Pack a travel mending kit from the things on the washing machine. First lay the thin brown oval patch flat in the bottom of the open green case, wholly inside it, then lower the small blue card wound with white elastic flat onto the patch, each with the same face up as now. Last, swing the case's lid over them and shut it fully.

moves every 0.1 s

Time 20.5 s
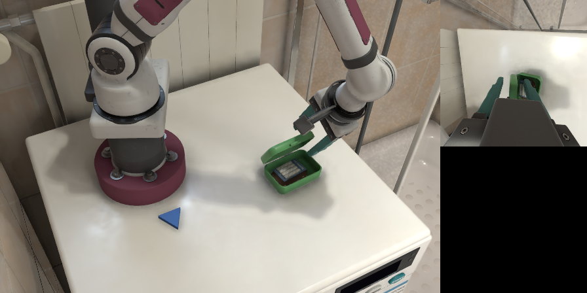C546 R538662414479590538545543422046

R491482477485497492500
R488488476485499492500
R494496479486500492500
R503503483486500493500
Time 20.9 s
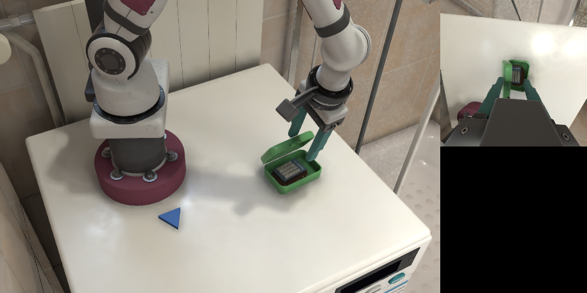C546 R536659405490598518550521416046

R507507486487500494500
R508508487488500493500
R507509487490500494500
R507510488493500496500
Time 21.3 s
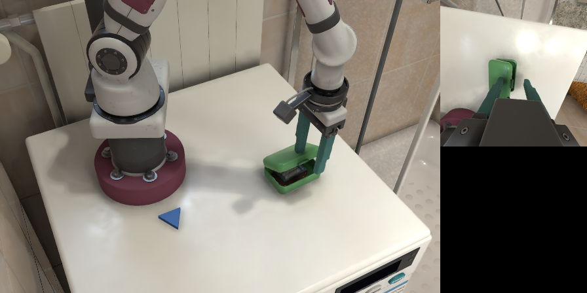C546 R539662399499600503551503414046

R506513490496500498500
R505515492
R503515495
R501513497
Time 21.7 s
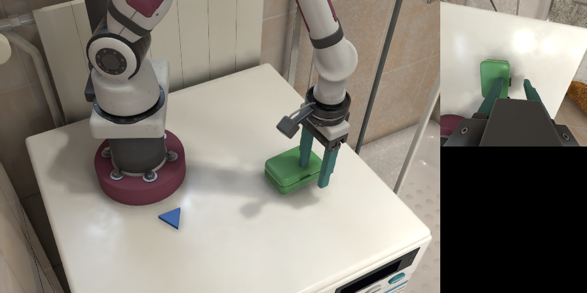C546 R541668396500600501551501414046

R500511499
R500512500
R500513499
hold
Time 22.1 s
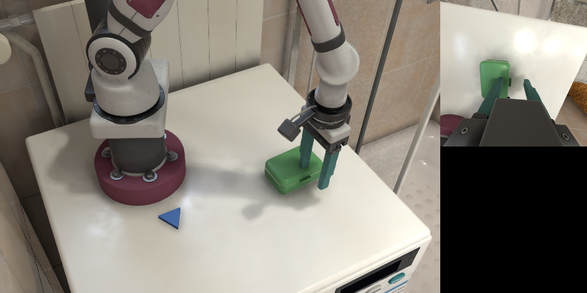C546 R541668396499600502551503414046

hold
R500499499
R500485499497500499534
R500465500
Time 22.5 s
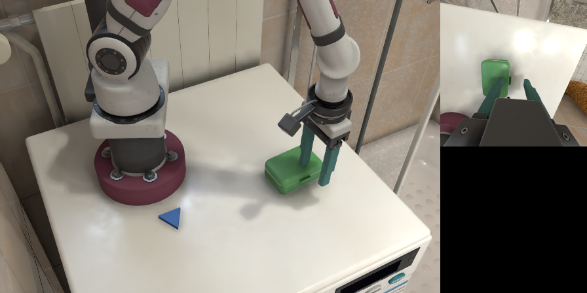C546 R541664396499600501551501414046

R500453500499500499500
R500458500
R500469500
R499483500
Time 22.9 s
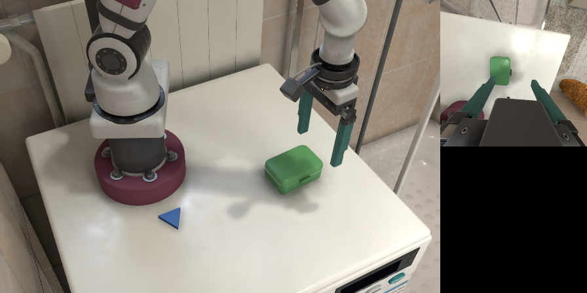C546 R541648396500600500551500414080

R500494500
R500499500
hold
hold
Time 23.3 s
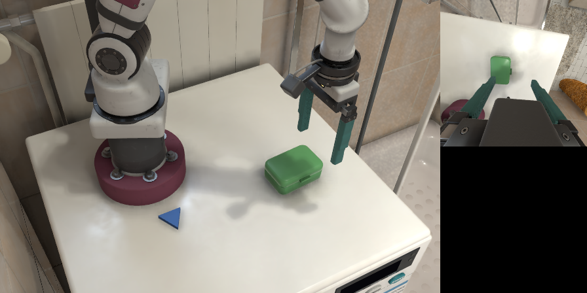C546 R541648396500600500551500414080

hold
hold
hold
hold
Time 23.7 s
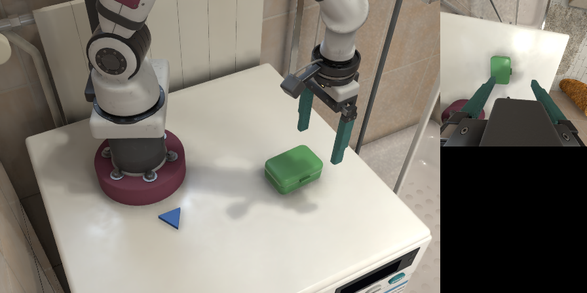C546 R541648396500600500551500414080

hold
hold
hold
hold
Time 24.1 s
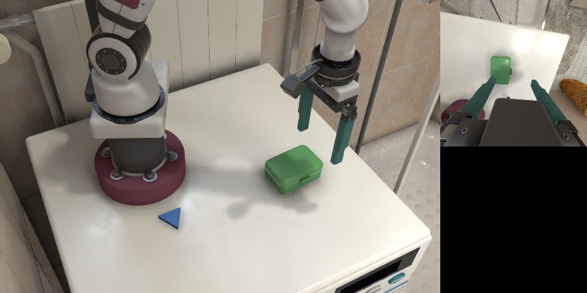C546 R541648396500600500551500414080

done
